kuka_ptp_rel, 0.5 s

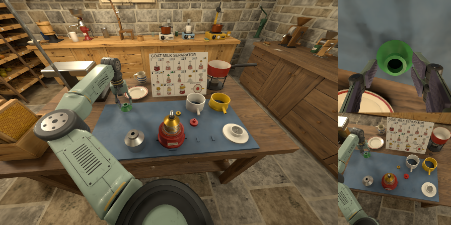R joints -55 97 86 68 85 96 152, 814 228 57, 0 0 -100, -26 96 0, 56. Torso joints 616. Base. Head -5 45. Camera 237 -7 528, 70 -6 -71, -9 -100 0

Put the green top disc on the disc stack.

PTP_REL {A1 0.09, A2 -0.08, A3 0.07, A4 -0.12, A5 0.06, A6 -0.08, A7 0.04}
GRIP(16.2)
